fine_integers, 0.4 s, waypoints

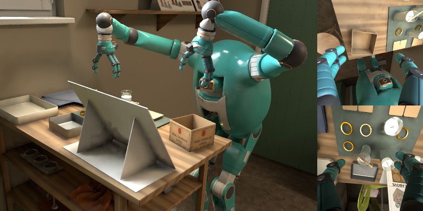R 564 -284 238, 0 0 -100, -32 95 0, 105, tips 0 -62 146, 12 60 147, -12 60 147. L 466 180 307, -3 -29 -96, 4 -96 29, 105, tips 0 62 146, 12 -60 147, -12 -60 147. Base. Camera 1279 912 546, -63 -71 -32, -76 65 4
56383,-28418,23829,5077,-30979,1,10500,0,-6215,14552,1151,5995,14670,-1152,5996,14670,46624,17996,30738,28470,528,-470,10533,0,6208,14584,1151,-6035,14690,-1152,-6035,14690,0,0,0

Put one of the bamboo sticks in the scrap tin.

59600,-29585,20643,12281,-28990,-30,7784,0,-5198,14550,1151,4084,14251,-1152,4084,14251,44514,12482,30281,24121,1154,-1003,7899,0,5146,14599,1151,-4227,14691,-1151,-4227,14691,2,-15,0
